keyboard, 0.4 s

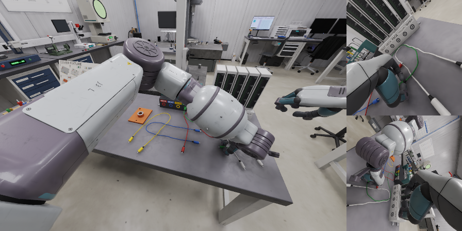R 431 271 337, 12 85 51, -85 -18 50, 9, tips 24 37 133, 26 79 135, 8 54 93. L 268 535 358, -19 98 6, -14 4 -99, 0, tips 24 -43 132, 27 -71 134, 9 -54 90. Base. Camera 534, 0 65 76, 100 0 0

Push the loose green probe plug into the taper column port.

L> d4 r32 w3 e3 thumb 0 0 1 index 0 0 1 middle 0 0 -5
